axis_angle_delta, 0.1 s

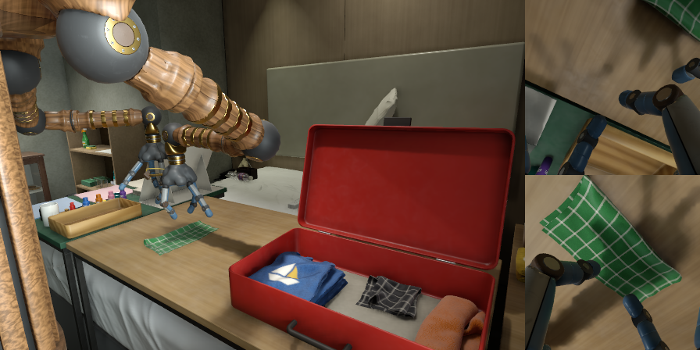R 514 208 103, 0 -1 -100, 100 3 0, 50, tips 0 -35 179, 146 0 158, 0 35 179, -146 0 157. L 574 437 159, -1 0 -100, -23 -97 0, 31, tips 0 25 179, 146 0 158, 0 -25 179, -146 0 158. Base. Camera -184 -768 502, 75 63 -23, 64 -77 -4

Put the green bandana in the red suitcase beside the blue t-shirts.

right position: 0.0 0.1 -0.4; rotation: 0.02 -0.67 0.74 0.1; thumb: 0.0 0.0 0.0; index: 0.0 0.0 0.0; middle: 0.0 0.0 0.0; ring: 0.0 0.0 0.0
left position: 0.0 0.0 0.0; gripper: 3.1; thumb: 0.0 0.0 0.0; index: 0.0 0.0 0.0; middle: 0.0 0.0 0.0; ring: 0.1 0.0 0.0
base: 0.0 0.0 0.0
